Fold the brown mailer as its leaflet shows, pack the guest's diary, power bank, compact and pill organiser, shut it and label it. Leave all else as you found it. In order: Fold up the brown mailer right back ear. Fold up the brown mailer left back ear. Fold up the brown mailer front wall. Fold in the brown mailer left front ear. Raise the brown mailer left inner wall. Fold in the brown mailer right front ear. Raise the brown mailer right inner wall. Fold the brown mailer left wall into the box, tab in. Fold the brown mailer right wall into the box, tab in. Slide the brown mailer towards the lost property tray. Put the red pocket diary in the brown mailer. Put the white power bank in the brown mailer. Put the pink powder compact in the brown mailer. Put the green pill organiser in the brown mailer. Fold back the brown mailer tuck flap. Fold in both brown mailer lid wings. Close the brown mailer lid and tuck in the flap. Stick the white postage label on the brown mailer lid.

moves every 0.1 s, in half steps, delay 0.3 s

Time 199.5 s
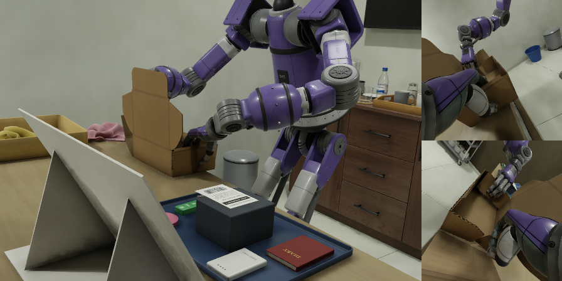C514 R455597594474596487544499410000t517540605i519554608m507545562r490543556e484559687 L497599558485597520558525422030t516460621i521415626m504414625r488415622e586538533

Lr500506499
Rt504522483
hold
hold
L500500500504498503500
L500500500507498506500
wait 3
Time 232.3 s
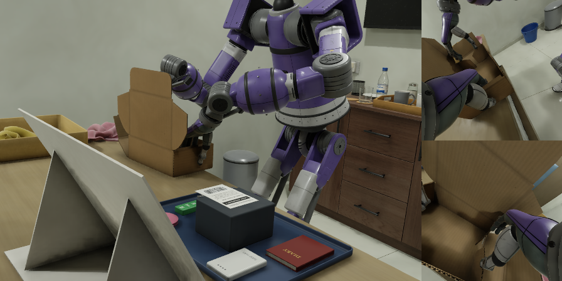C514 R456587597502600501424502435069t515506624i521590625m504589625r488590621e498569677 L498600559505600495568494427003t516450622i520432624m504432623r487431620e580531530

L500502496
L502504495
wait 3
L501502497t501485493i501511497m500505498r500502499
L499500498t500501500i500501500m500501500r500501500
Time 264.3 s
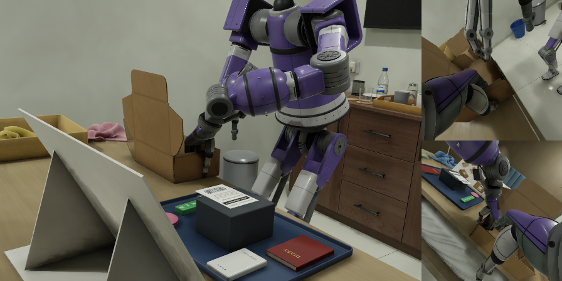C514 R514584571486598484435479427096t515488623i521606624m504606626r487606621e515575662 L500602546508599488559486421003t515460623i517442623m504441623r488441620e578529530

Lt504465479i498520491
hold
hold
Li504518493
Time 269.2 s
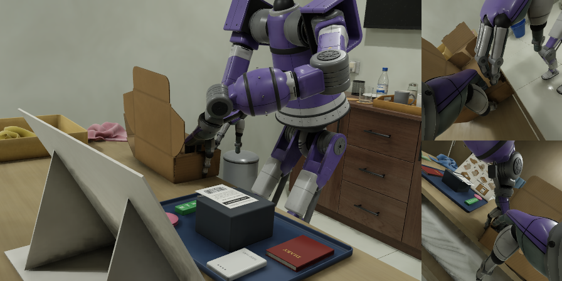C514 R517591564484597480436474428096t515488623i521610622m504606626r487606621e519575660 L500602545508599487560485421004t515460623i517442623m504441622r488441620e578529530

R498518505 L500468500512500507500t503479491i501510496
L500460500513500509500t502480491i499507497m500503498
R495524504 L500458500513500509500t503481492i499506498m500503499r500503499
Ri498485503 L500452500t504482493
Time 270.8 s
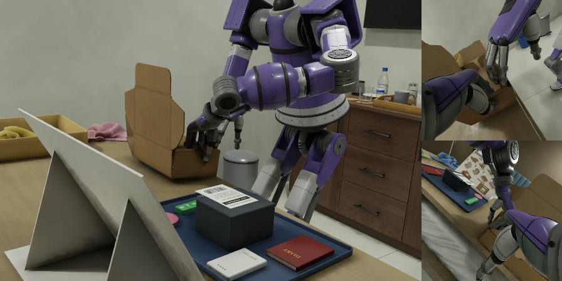C514 R516589565485597482436477427096t515487623i521600626m504606626r487606621e517574659 L500593545499600500560500420005t516461624i521442624m504441623r488441621e583528528

R502532504 L504508503
hold
R501526502i502484504 L504506505
hold
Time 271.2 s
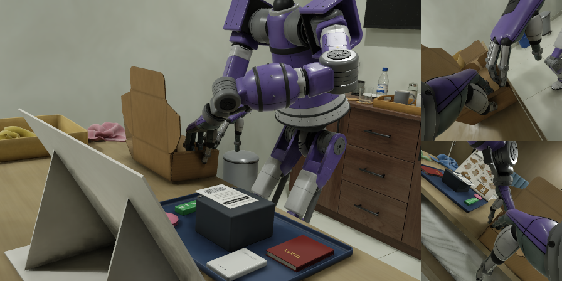C514 R516590565484597480436475427096t515487623i520606624m504606626r487606621e518575660 L499594545499600500560500420005t515461624i521442624m504441623r488440621e583528529

Lt506483493
hold
hold
Ri503483504
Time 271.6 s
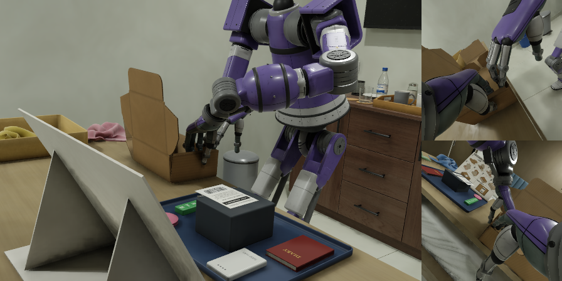C514 R516591565484597480436474428096t515487623i520608623m504606626r487606621e518575661 L499594545499600500560500420005t514461624i521442624m504441623r488440621e583529529

hold
Lt507482494m500504498
hold
Ri502483505
hold
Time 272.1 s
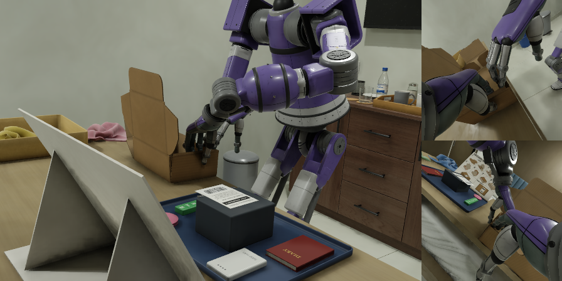C514 R516591565484596480436474428096t515487623i521608623m504606626r487606621e518575661 L499594545499600500560500420005t514461624i521442624m504441623r488440621e583529529

Lt508477490i499509496m501505497r501505498
R499516503 L504502503t510465481i499517493m501509496r501507497
R498508501 L502498504t511462478i499518492m501510495
R497504499 Lt510461477i499520491m501511495
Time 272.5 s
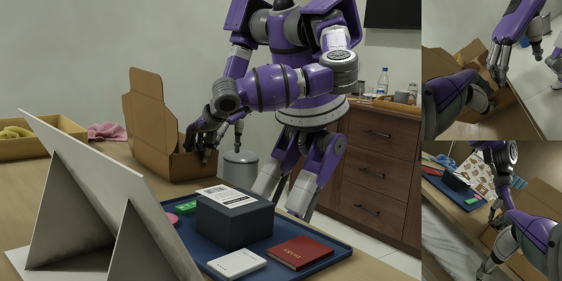C514 R516591565484597480436474428096t515488623i521609623m504606626r487606621e518575661 L499594545499600500560500420005t514461624i521442624m503441623r488440621e583529529

R499504498 L502498504
hold
hold
L498500501
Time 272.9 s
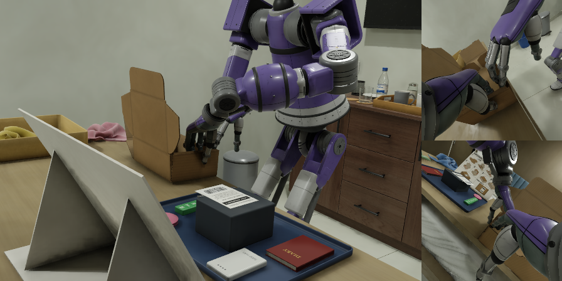C514 R516590565484597481436475427096t515488623i522604625m504606626r487606621e518575660 L499594545499600500560500420003t515460624i520442624m504441623r488441620e583529529

hold
hold
hold
R503516501i501488502
R504522503 L498502501
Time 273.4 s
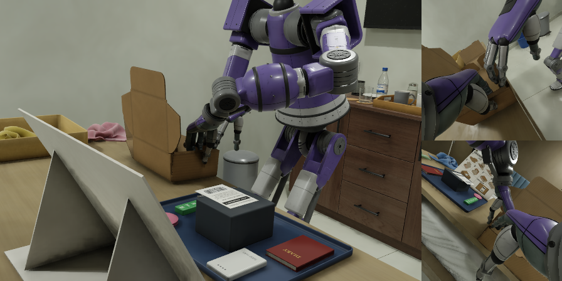C514 R516589565485597482436476427096t515488623i522603625m504606626r487606621e518575659 L500594545500600500560500420003t515460624i519443624m504442623r488441620e583528529

R504526503i500488502 L498504501
R502528504i501487503
R502528504 L499504503
R502528504
R502526504
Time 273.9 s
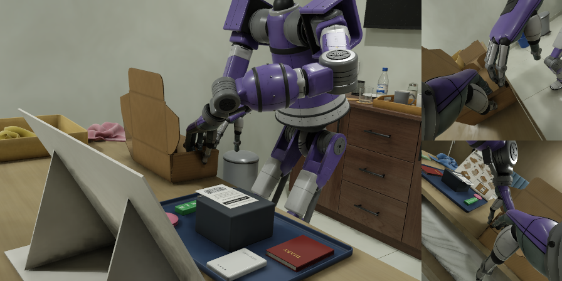C514 R516590565484597481436475428096t515487623i521606624m504606626r487606621e518575660 L499594545499600500560500420003t515460624i519442624m504442623r488441620e582529529

hold
L502502504
hold
hold
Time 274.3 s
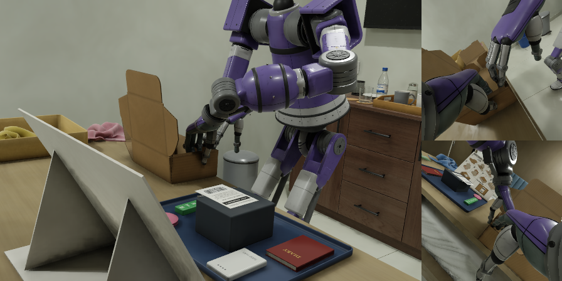C514 R516591565484597480436474428096t515487623i521609623m504606626r487606621e518575661 L499594545499600500560500420003t515460624i519442624m504442623r488441620e582529529

hold
Lt511461477m500511494
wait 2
R501512502 Lm502510495
R502496504t500503501i501482505m500497500r501496500e493494486
R498470510t500508501i500486503m500492499r501491500e487492482
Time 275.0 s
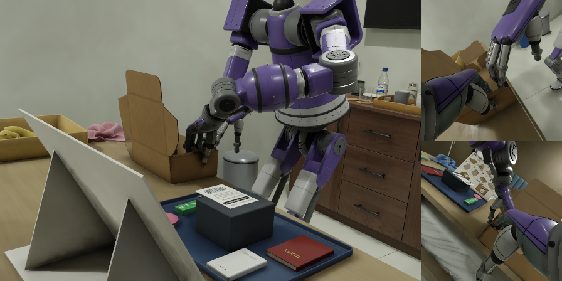C514 R516591565484597480436474428096t515487623i521609623m504606626r487606621e518575661 L499594545499600500560500420003t515460624i519442624m503442623r488441620e582529529

R492450521t500511501i500490501m500489499r500489500
R475452551t500506500m500495500r500494500 Lt510462477i501521490m500511494
R459472579503502496500t500503500r500496500 Lt507464478i501524489r500500501
R432488576505508496500t500504500i500498500m500498500e460498561 Lt504465479i500526488m500508496
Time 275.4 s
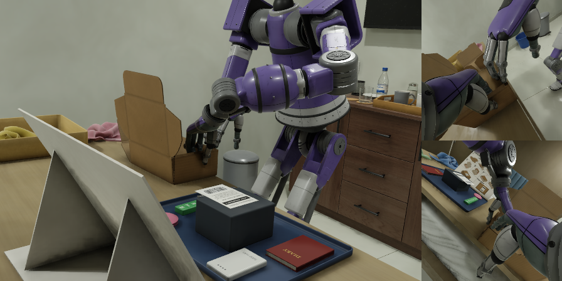C514 R516587566485597483436477427089t515493624i521595626m504600625r488599621e517575660 L500594545500600500560500420002t517459624i519441624m504442623r488443620e583529529

R406492553507512492500t500502500i500498500 Lt501465479i498525488m501505497r499500501
R391494527509514491500t500504500i500497500m500499500
R387496518509514491500t499500500i499500500m500499500
R384496517509516491500t500499500i500501500 Lt501465479i500526488m500506497r500502500
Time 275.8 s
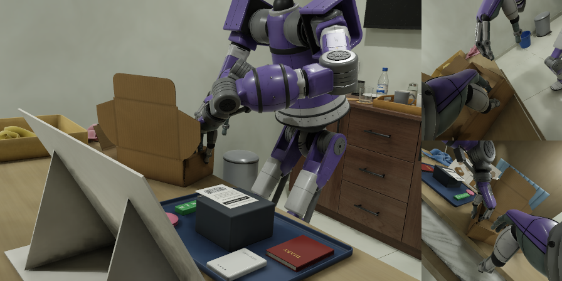C514 R505581580487598486433481428080t515500624i521594625m504596625r488594621e511575668 L500594545499600500560501420000t522458624i521440625m504446621r488445620e583529529

R384496517509516491500i500501500
R386496516507516492500 Lt500466480
R390498516507516492500e454472497 L500502500
R416514513506512495500 Le496498500
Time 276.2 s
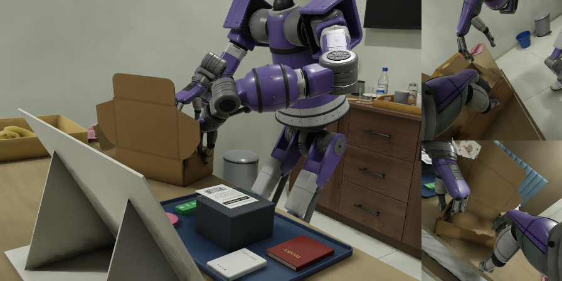C514 R482580584493600493425490435079t515500624i521594625m504594625r488594621e502571670 L499594545499600500560501420001t521458623i520439625m504445621r488447620e583529529

R448528507503508496500
R476526505 Lt498465480m501505498
hold
hold
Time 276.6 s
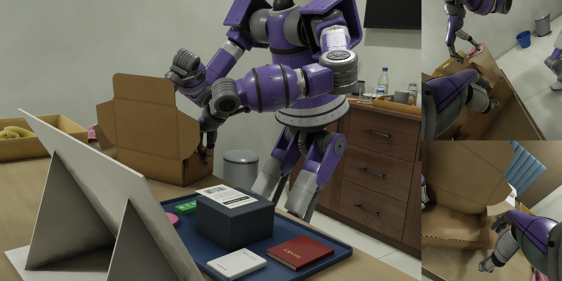C514 R462581587498600499419497442079t515500624i521594625m504594625r488594621e494566670 L499594545499600500560501420001t521458624i521439625m504445621r488448620e583529529

hold
hold
Lt497465480
hold
hold
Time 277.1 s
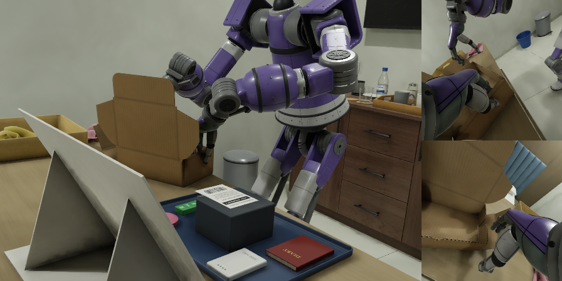C514 R460584588498600498418498443079t515500624i521594625m504594625r488594621e494566671 L499594545499600500560501420001t521458624i521439625m504445622r488448620e583529529

L500498500
L500496500
L500494500500506500500t496465480
L499496498500512500500
L499498498500518500500
L499498498500522500500
L500498496500526500500
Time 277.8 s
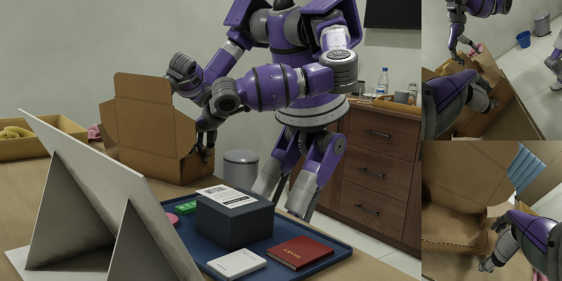C514 R460584588498600498418498443079t515500624i521594625m504594625r488594621e494566671 L500594545499600500559501419001t520458624i521440625m504444622r488448620e582528529

L500500496500528500500t496465479
L501500497500528500500
L501500497500526500500
L501500497498520501500e477498502
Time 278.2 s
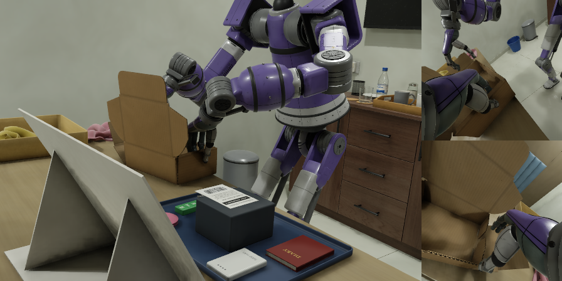C514 R460584588498600498418498443079t515500624i521594625m504594625r488594621e494566671 L500593545499600501546501411002t520458624i521440625m504444622r488448620e579529530

L499510498498516501500
Lt495465479
hold
L500502500499500498500
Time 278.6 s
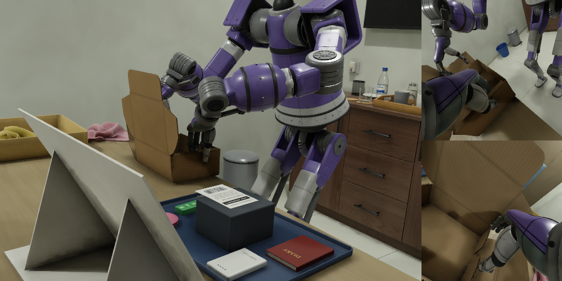C514 R460584588498600498418498443079t515500624i521594625m504594625r488594621e494566671 L500593544499600501529501404002t519458624i521440625m504444622r488447620e574529531

hold
hold
hold
hold
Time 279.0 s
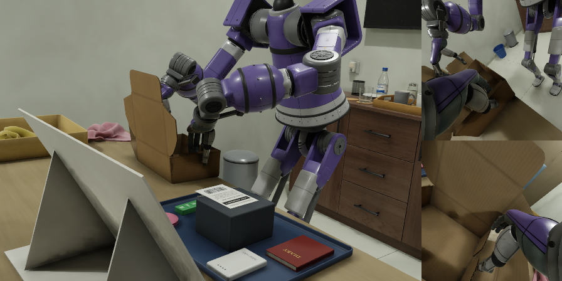C514 R460584588498600498418498443079t515500624i521594625m504594625r488594621e494566671 L500594544499600500526501403002t519458624i521440625m504444622r488447620e573529531

R509502505502506499500m500499500 Lt492472485i499521491m500504499
R518502511502512499500 Lt490479490i499517494m500502500r500499501
R521508512504512498500 Lt491485494i499512496m500500501
R515514508503508496500 Lt493489495i499509497m500498501r500498501
R506516504 Lt494491496i500508497
R501514502503500496500t500502500i500499500r500498500 L500502500t495493497i500506498m500499500r500498500
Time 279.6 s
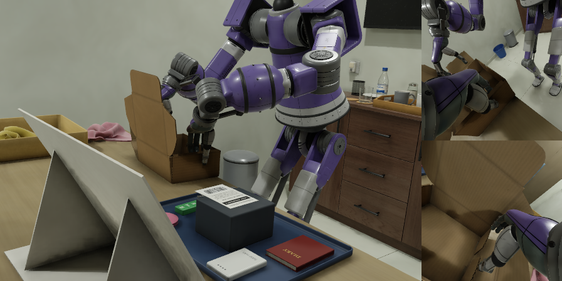C514 R462584589498600499416498446079t515500624i521594625m504593625r488594621e495567671 L499594544499600500526500404002t518459624i522439625m504443623r488447620e572529531

R500508500t500506500i500496500m500498500 Lt495495498m500498501
R503506501503500496500r500497500 Lt496496498i500505499
R505508502t500505500i500496500m500497500 Lt496496499i500504499
R506508504503500496500t500499500 Lt496496499
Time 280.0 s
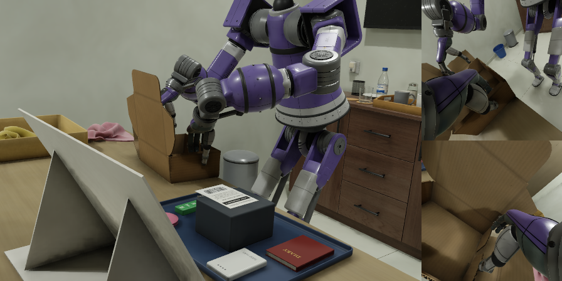C514 R464587590500600501414501449078t515500624i521593625m504593625r488593621e497568671 L500594544499600500526500404005t517460624i521439625m504441624r488445621e572529531

R505508502503500496500i500495501 Lt497496499m500499500
Ri500493501 Lt497497499
R503508501i500492501 Li500503499
Ri500491501
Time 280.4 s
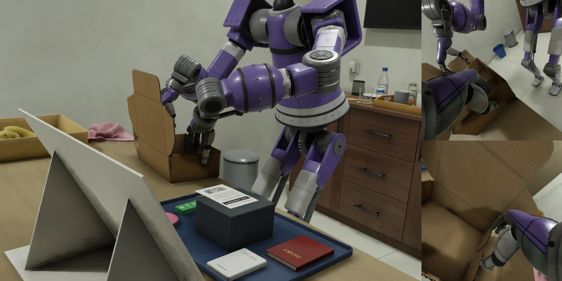C514 R464587590501600501414501450072t515506624i521595624m504590625r488591621e497568671 L500594544499600500526500403007t516461624i521439625m504440625r488444621e572529531

Ri500490501
Ri500489501
Ri500489501
Ri501489501 Lt498497499
hold
Ri500490501
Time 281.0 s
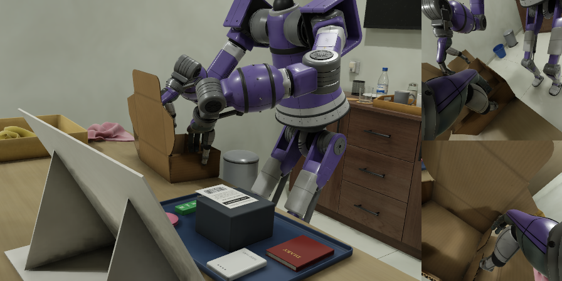C514 R464587590501600501414501450073t515504624i521593625m504590625r488590621e497568671 L500594544499600500526500403007t516461625i521439625m504439625r488444621e572529531

Ri500490501
Ri500490501
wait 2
Lt499499499i500502499
Lt499500500i500501500
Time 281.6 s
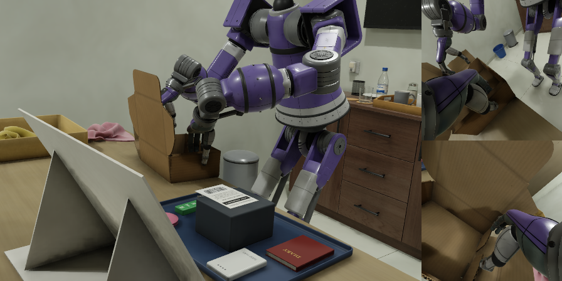C514 R464586590501600501414501450071t515504624i521590626m504590625r488590621e497568671 L500594544499600500526500403007t516461625i521439625m504439625r488444621e572529531

Lt500501500i500499500m500499500r500499500
Lt500502500i500498500m500498500r500498500
Ri500494500 Lt500502500i500498500m500497500r500497500
Ri500495500m499501500 Lt500503500i500498500m500496500r500496500
Lt499509500i500495500m500494501r500492500
